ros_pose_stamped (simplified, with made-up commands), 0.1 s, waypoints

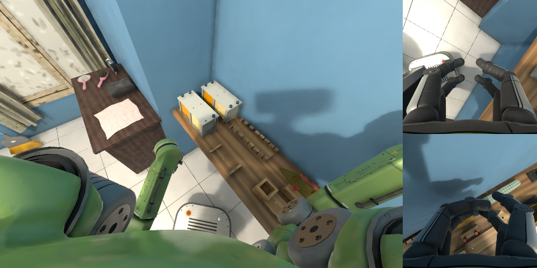R 322 -543 1141, 12 -56 -82, -96 -28 5, 11, tips 18 22 113, 18 49 147, -18 26 147, -18 -3 143. L 334 190 884, 22 13 -97, 94 -27 18, 20, tips 19 18 147, 18 -18 147, -18 -18 147, -18 18 146. Base. Camera 100 11 1547, 54 9 -84, 17 -99 0
right_pose: {position: {x: 0.3216, y: -0.5433, z: 1.1410}, orientation: {x: 0.767, y: -0.567, z: 0.226, w: 0.199}}
right_gripper: {position: 0.0109}
right_thumb: {thumb_x: 0.0184, thumb_y: 0.0223, thumb_z: 0.1130}
right_index: {index_x: 0.0184, index_y: 0.0492, index_z: 0.1468}
right_middle: {middle_x: -0.0184, middle_y: 0.0263, middle_z: 0.1466}
right_ring: {ring_x: -0.0184, ring_y: -0.0027, ring_z: 0.1430}
left_pose: {position: {x: 0.3337, y: 0.1903, z: 0.8844}, orientation: {x: 0.787, y: 0.603, z: 0.128, w: 0.018}}
left_gripper: {position: 0.0204}
left_thumb: {thumb_x: 0.0188, thumb_y: 0.0183, thumb_z: 0.1469}
left_index: {index_x: 0.0184, index_y: -0.0180, index_z: 0.1469}
left_middle: {middle_x: -0.0184, middle_y: -0.0179, middle_z: 0.1465}
left_ring: {ring_x: -0.0184, ring_y: 0.0178, ring_z: 0.1463}
base: {forward: 0.0000, left: 0.0000, turn_left: 0.000}

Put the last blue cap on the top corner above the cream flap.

right_pose: {position: {x: 0.3772, y: -0.4897, z: 1.1394}, orientation: {x: 0.790, y: -0.527, z: 0.238, w: 0.203}}
right_gripper: {position: 0.0115}
right_thumb: {thumb_x: 0.0184, thumb_y: 0.0223, thumb_z: 0.1132}
right_index: {index_x: 0.0184, index_y: 0.0496, index_z: 0.1467}
right_middle: {middle_x: -0.0184, middle_y: 0.0172, middle_z: 0.1446}
right_ring: {ring_x: -0.0184, ring_y: 0.0049, ring_z: 0.1394}
left_pose: {position: {x: 0.3339, y: 0.1904, z: 0.8843}, orientation: {x: 0.787, y: 0.603, z: 0.128, w: 0.019}}
left_gripper: {position: 0.0208}
left_index: {index_x: 0.0184, index_y: -0.0188, index_z: 0.1463}
left_middle: {middle_x: -0.0184, middle_y: -0.0178, middle_z: 0.1466}
left_ring: {ring_x: -0.0184, ring_y: 0.0172, ring_z: 0.1458}
base: {forward: -0.0002, left: 0.0000, turn_left: 0.000}
